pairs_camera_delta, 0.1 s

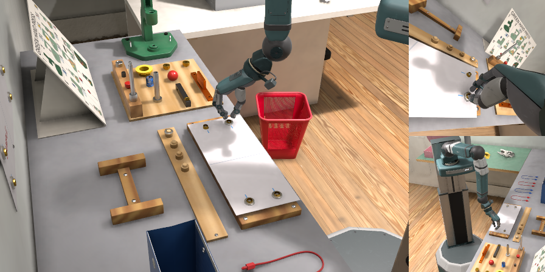R 71 -62 1393, 0 81 59, -99 -8 12, 6, tips 15 38 123, 23 58 125, 6 60 124. Base. Camera 811, 0 -81 -59

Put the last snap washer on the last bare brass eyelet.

position x=+0 y=-2 z=-2 rotation rx=-0.1 ry=+0.0 rz=+0.0 grip=+4 thumb thumb_x=-1 thumb_y=-4 thumb_z=+1 index index_x=+1 index_y=+1 index_z=+0 middle middle_x=+0 middle_y=+0 middle_z=+1 | base forward=+0 left=+0 turn_left=+0.0
